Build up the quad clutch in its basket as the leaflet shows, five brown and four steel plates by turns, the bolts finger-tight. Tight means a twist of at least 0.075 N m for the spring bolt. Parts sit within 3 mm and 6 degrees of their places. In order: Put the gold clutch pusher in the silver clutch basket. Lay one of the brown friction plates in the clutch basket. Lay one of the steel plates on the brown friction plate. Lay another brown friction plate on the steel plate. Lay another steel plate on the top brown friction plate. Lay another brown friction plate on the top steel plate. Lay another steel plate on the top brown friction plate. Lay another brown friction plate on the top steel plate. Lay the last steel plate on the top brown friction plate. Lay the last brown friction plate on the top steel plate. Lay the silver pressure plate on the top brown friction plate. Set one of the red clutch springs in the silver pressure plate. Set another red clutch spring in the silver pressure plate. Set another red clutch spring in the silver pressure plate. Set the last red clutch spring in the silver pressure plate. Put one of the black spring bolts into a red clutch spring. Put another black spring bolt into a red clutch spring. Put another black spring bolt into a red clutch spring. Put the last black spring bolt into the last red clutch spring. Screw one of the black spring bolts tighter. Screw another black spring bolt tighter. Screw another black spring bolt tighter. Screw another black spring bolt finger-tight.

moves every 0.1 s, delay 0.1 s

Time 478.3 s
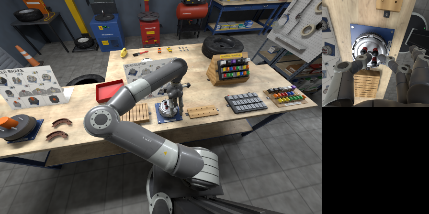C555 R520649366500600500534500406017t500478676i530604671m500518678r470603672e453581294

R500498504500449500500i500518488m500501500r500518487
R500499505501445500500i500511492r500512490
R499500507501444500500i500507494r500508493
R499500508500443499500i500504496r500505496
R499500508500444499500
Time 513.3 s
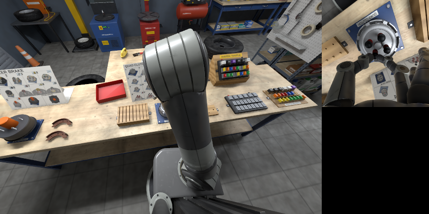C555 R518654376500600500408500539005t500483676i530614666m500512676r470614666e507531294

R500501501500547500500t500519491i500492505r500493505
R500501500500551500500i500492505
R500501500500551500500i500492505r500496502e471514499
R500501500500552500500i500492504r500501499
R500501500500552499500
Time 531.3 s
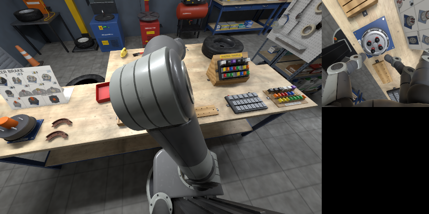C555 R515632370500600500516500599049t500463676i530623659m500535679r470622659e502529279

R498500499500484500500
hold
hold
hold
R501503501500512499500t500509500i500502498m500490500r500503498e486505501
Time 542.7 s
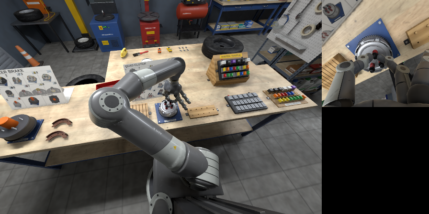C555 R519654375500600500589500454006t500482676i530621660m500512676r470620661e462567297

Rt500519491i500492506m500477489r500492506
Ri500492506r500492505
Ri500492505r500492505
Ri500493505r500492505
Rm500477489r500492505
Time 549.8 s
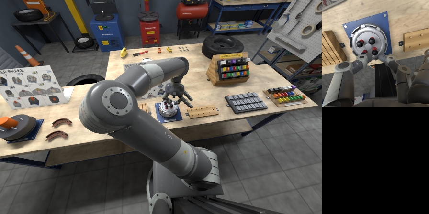C555 R521649366500600500599500488017t500479676i530624657m500519678r470624658e471550285

R499514500500502500500
R499513500
R500508500t500504500m500495500
R501504499t500505500m500494500
Rm500494500
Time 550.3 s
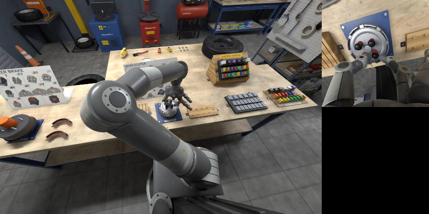C555 R520654366500600500599500487014t500480676i530624657m500517678r470623658e470552288

Rt500501500m500498499
Rt500505498i500498502m500491496r500500499
Ri500496504r500499501
Rt500506498i500495504r500498501
Ri500494505m500493498
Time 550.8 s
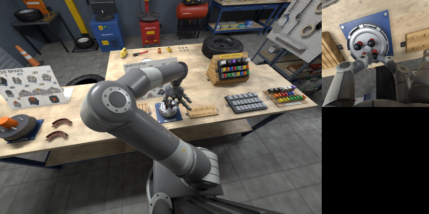C555 R520654366500600500599500487009t500482676i530622659m500514678r470620661e470552288

Ri500495504r500499500
Rr500496503
hold
hold
hold
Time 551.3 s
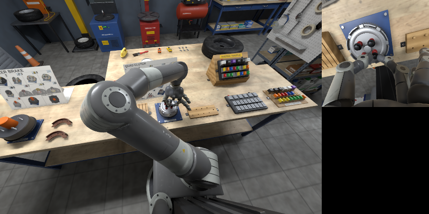C555 R520654366500600500599500487009t500482676i530616664m500514678r470616664e470552287

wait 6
R500501500500501500500
R500501500500503500500
R500500500500510500500
R500501500500518500500
R500501500500520500500
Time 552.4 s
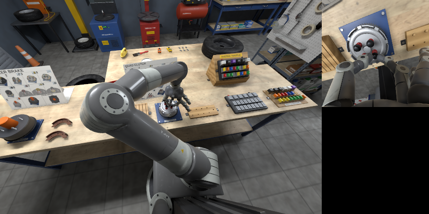C555 R520654366500600500597500476009t500482676i530616664m500514678r470616664e468554288

R500501500500519500500
R500501500500515500500
R500501500500510500500t500507497i500498501m500491497r500498501
R501501500500506501500t500508497i500497502m500490496r500497502
Rt500506498m500492497
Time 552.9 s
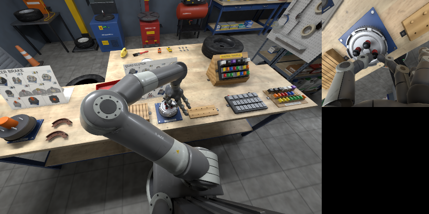C555 R520654366500600500586500450009t500482676i530614665m500515678r470614665e464560289

Rt500502499i500501500m500497499r500501500
Rt500499500i500502499m500501500r500502499
Rt500498500m500502500
Rt500497500m500503500r500501499
Rm500503500
Rt500498500
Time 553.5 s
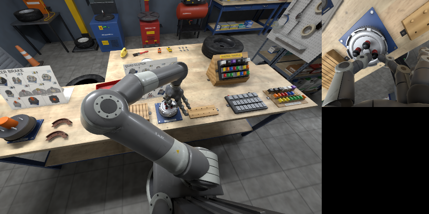C555 R520654366500600500586500449015t500479676i530615665m500517678r470615664e464560289

hold
Rt500501500i500504496m500501500r500504497
Rt500501500i500507495r500506495
Ri500507494r500507495
Ri500505496r500505496
hold
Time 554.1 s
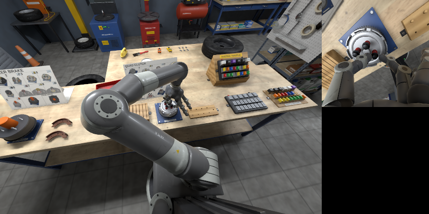C555 R520654366500600500586500449018t500478676i530622659m500519678r470623659e464560289

R500498500
R500493500
R500486500500498500500i500501499
R499477501500488500500r500501499
R499471502500476500500
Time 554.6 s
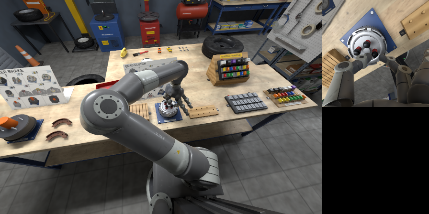C555 R520650366500600500588500452018t500478676i530624658m500519678r470624658e466556286

R498474503500462500500
R496480503500451500500t500496500m500504500
R495482504500447500500t500488500m500512500
R494482505500446500500t500485500m500515500
R494482505500446500500m500512500
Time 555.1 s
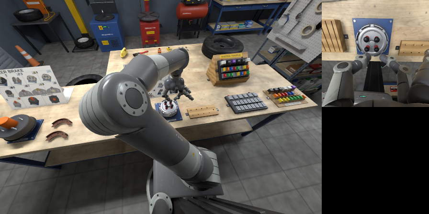C555 R519638367500600500597500523026t500475676i530624657m500524678r470625657e482540280

R494483504500446500500e544475494
R494489504500446500500
R494496504500449500500
R497500503500459500500
R498500501500470500500
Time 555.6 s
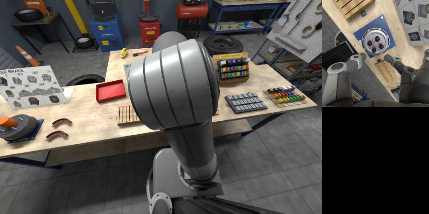C555 R515632370500600500522500598049t500463676i530625657m500535678r470625657e509526278

R498500500500484500500
hold
hold
hold
hold
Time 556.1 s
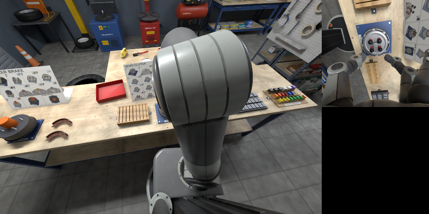C555 R515632370500600500501500600049t500463676i530625657m500535678r470625657e512525279

hold
hold
hold
hold
hold
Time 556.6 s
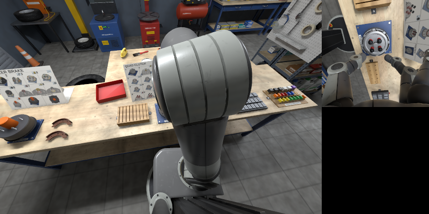C555 R515632370500600500502500600049t500463676i530625657m500535678r470625657e512525279

hold
hold
hold
hold
hold
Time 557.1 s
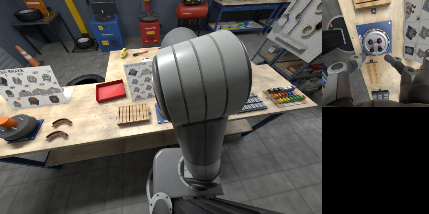C555 R515632370500600500502500600049t500463676i530625657m500535678r470625657e512525279

done
